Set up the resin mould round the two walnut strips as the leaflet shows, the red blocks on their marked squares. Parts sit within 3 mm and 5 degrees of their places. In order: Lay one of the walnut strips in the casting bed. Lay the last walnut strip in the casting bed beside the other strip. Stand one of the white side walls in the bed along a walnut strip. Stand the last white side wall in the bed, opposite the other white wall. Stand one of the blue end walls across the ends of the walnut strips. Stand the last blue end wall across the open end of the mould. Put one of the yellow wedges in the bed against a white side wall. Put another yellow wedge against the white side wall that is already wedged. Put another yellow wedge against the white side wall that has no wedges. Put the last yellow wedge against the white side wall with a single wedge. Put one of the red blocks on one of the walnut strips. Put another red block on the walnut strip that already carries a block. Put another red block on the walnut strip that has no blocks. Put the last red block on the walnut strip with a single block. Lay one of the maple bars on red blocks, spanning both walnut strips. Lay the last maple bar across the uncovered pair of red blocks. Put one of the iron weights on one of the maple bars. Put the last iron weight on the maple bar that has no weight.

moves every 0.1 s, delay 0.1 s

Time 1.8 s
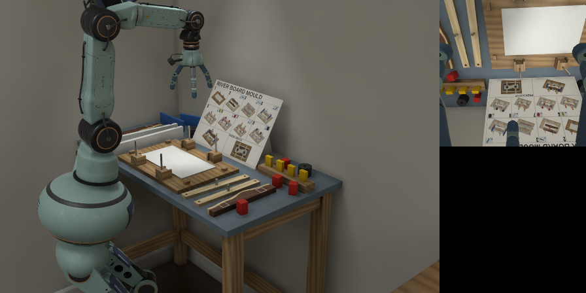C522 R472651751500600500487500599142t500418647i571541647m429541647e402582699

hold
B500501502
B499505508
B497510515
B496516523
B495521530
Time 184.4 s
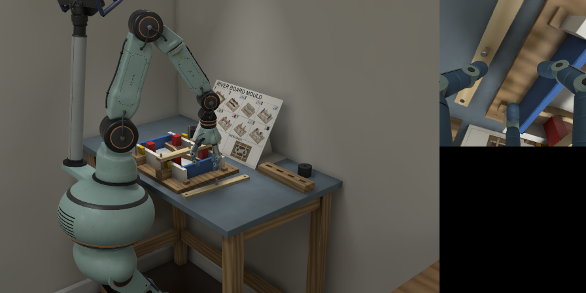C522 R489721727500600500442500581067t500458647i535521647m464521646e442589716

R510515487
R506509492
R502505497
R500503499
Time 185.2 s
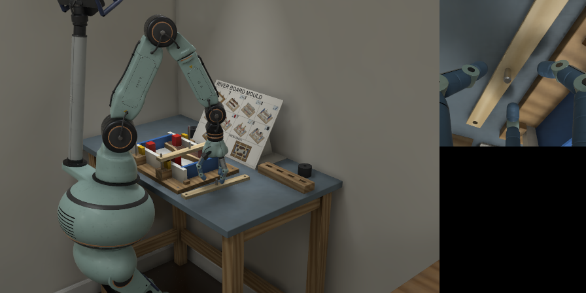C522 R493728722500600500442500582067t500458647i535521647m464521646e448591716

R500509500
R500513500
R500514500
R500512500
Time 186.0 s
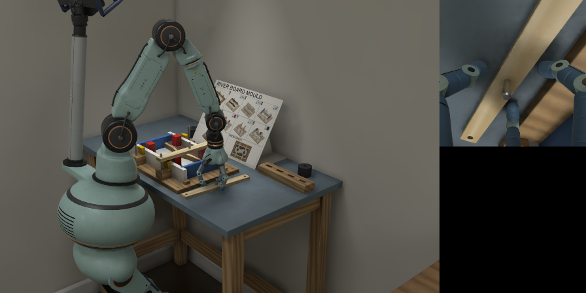C522 R493735722500600500442500582067t500458647i535521647m464521646e455595718

hold
Rt500512500i490494500m510494500
hold
Rt500512500i490494500m510494500
Rt500510500i491495500m510494500
Rt500504498i494497498m505497498
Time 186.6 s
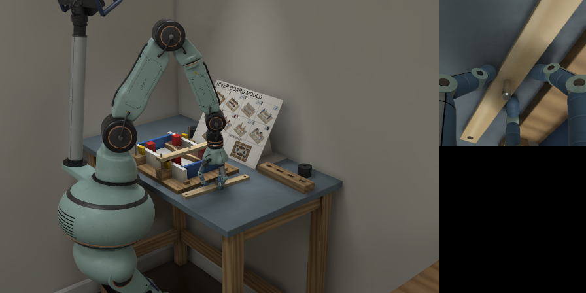C522 R493735722500600500442500582043t500471647i526515647m474515647e455595718

Rt500510496i488492494m511493495
Rt500516493i482488490m517488491
Rt500517493i485488492
Rt500521492i489488494m511488494
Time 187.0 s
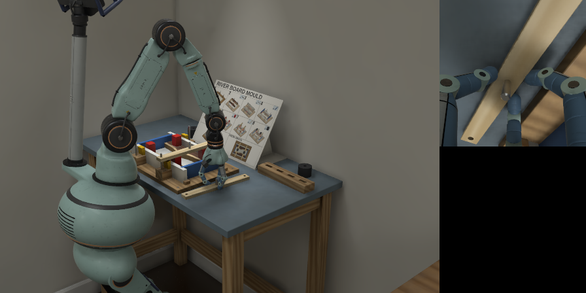C522 R493735722500600500442500582029t500472646i514513643m485513643e455595718

Rt500519493i490489494m510490494
Ri490489494
Rm509489494
hold
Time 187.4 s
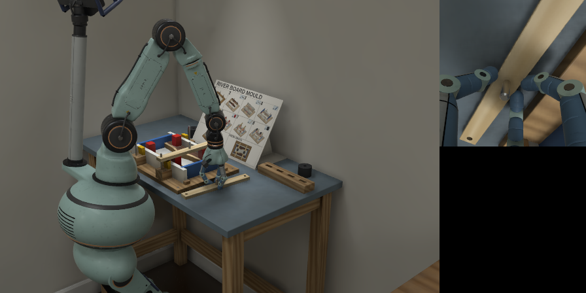C522 R493735722500600500442500582024t500472646i510513642m489513642e455595718

R500495500
R500487500
R498475502
R496463505
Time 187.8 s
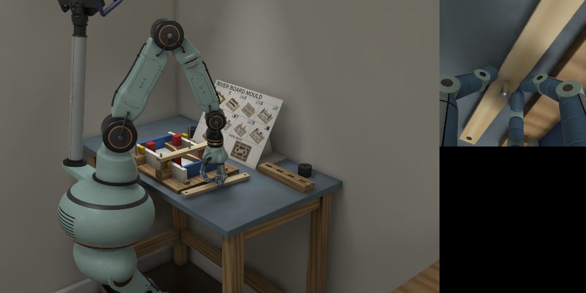C522 R493731722500600500442500582024t500472647i510512642m490512642e450592717

R490456512
R482454520
R475457530499499500500
R468463539499498499500
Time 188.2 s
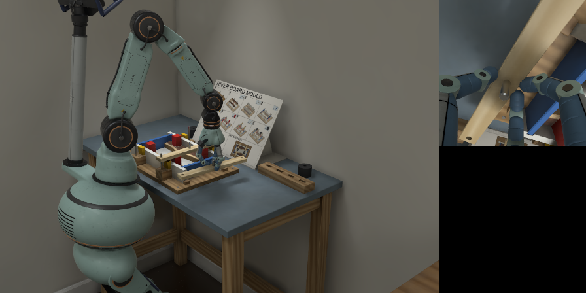C522 R488713729501600499442501582024t500472647i509512642m490512642e429584713

R464470545499498499500
R461476547499498500500
R459482550498498500500
R459487551498498500500t500519492i495489495
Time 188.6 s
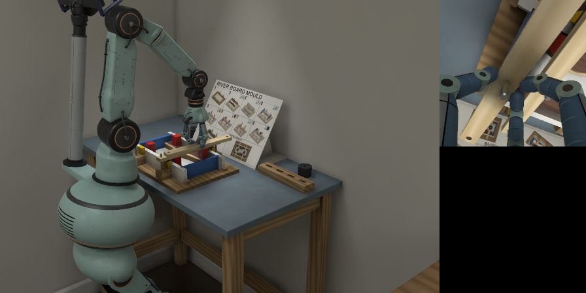C522 R472700747503600497440504580024t500472647i509512642m490512642e418582708

R458493553499498500500
R458498553499498500500
R459503553499498500500
R459507553500498500500
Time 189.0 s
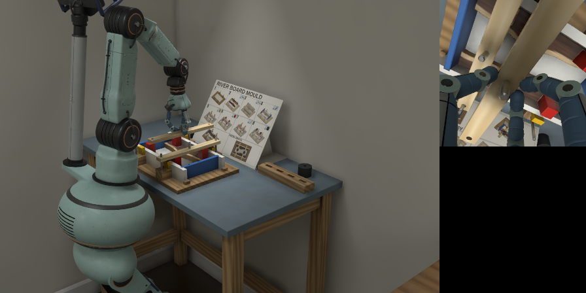C522 R455698769505600493438508578024t500472647i510512642m490512642e422583713

R463509547500498500500
R469510538
R477511528
R487510517
